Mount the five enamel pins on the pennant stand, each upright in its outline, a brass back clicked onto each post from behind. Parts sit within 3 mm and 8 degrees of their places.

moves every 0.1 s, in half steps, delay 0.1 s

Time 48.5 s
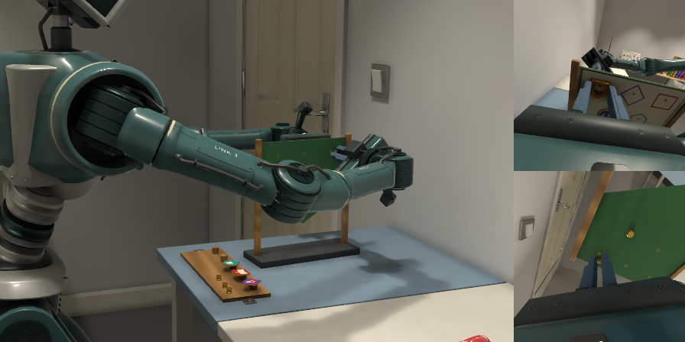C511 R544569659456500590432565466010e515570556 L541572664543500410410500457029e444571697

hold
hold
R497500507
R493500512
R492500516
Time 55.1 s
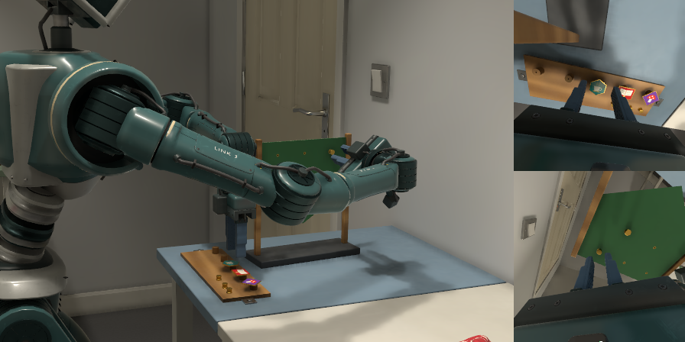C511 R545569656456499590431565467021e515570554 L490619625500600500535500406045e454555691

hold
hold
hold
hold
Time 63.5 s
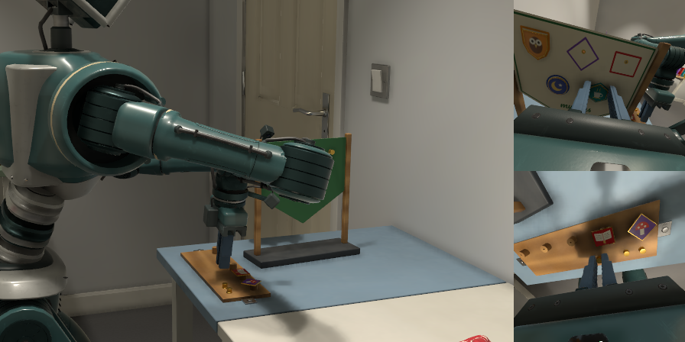C511 R486617613484598515527519406010e518557533 L518585652543500410410500457031e419585706

R543452532534520539500
R549452534534520539500
R551454535534520539500
R554456538536522540500
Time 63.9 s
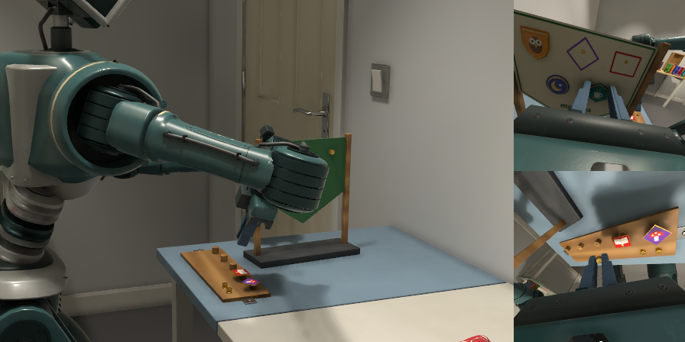C511 R496606621461581543503548412010e514558521 L518585652543500410410500457031e419585706

R553458540536522540500
R552458542534520539500
R552458544534520539500
R553458546536520540500
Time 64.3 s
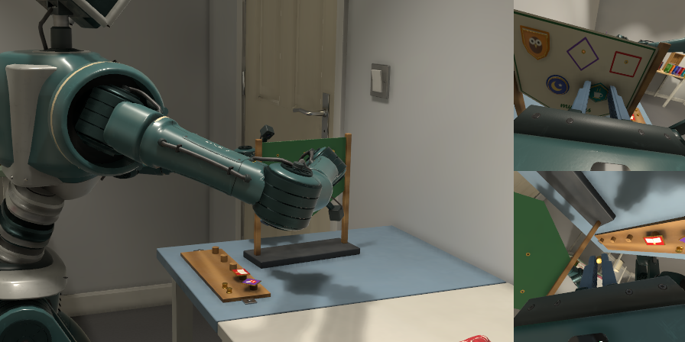C511 R508596630449552569473566430010e512565520 L518585652543500410410500457031e419585706

R551460550536520540500
R546462552534520539500e493542534
R537466555532520538500
R528470556529518535500
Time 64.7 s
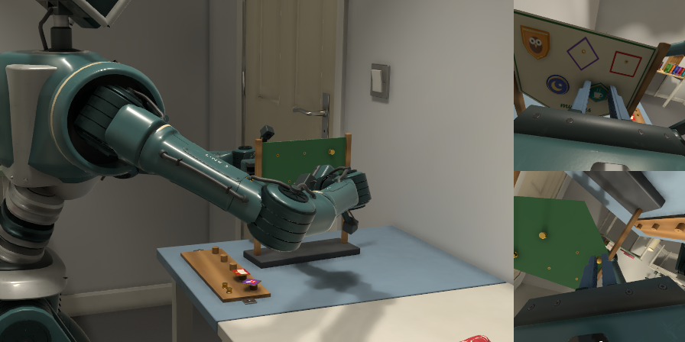C511 R519588641450516585443568454010e510575527 L518585652543500410410500457031e419585706

R513480544522514526500
R504488529514510514500
R501494513506504507500
hold
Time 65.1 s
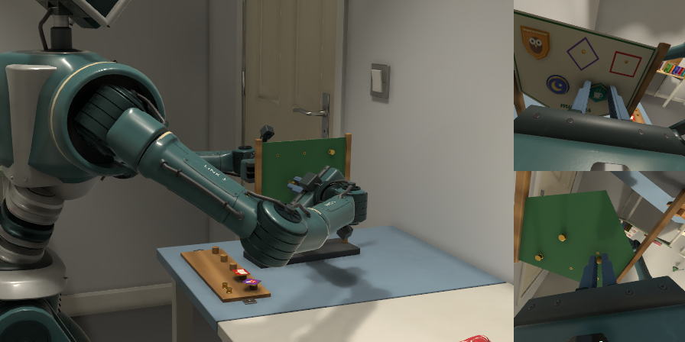C511 R521584648455500590432565466010e508581533 L518585652543500410410500457031e419585706

R500500500500500500500
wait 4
R497502507
R495502513
R493502517
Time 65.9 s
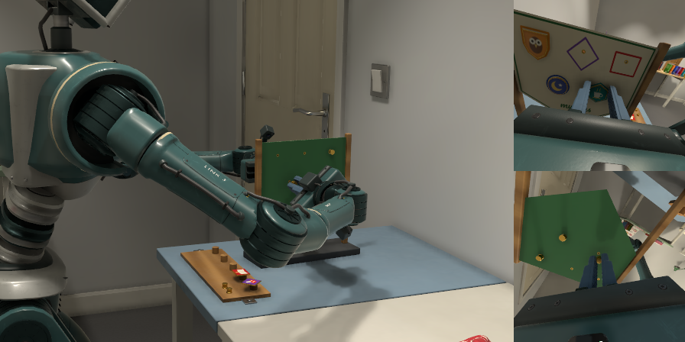C511 R520585649455500590432565466010e508581534 L518585652543500410410500457031e419585706

R495500518
R494500515
R496500511
R497500507502500501500
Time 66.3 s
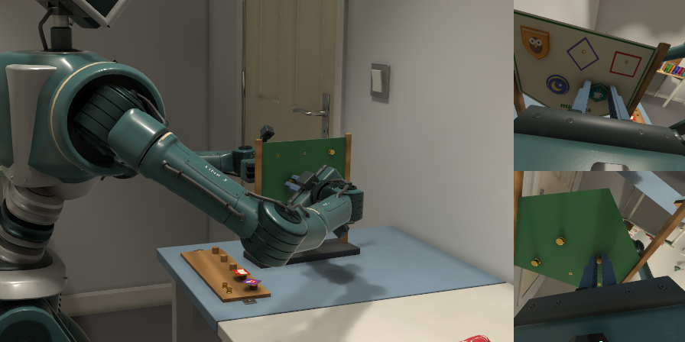C511 R519585652455500590432565466010e508582536 L518585652543500410410500457031e419585706

hold
hold
R497500503 L500500494
R493500506 L501500492
